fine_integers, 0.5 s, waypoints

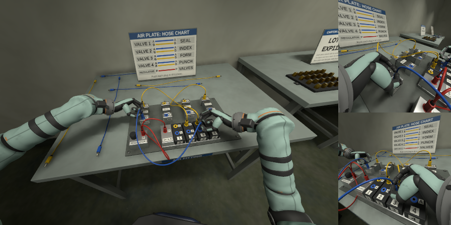R 469 -49 78, -26 77 -59, 94 35 4, 0, tips 14 30 90, 16 44 92, 6 36 58. L 509 185 76, -14 -80 -58, -98 20 -3, 0, tips 15 -27 90, 16 -43 92, 6 -37 56. Base. Head 9 33. Camera 198 14 422, 68 12 -72, 14 -99 -3
46852,-4937,7763,-12899,-18947,-7025,0,1437,3030,9021,1624,4397,9161,573,3646,5758,50886,18495,7550,14493,-17999,7811,41,1494,-2725,9032,1589,-4344,9151,571,-3709,5646,0,0,0,1485,5812

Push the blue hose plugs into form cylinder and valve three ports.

47085,-5039,7617,-12907,-18946,-7015,0,1525,3593,8807,1683,3888,8860,574,3747,5428,50797,18470,7389,14505,-18007,7794,0,1594,-3639,8648,1789,-3547,8663,574,-3812,5235,-1,5,0,1488,5811
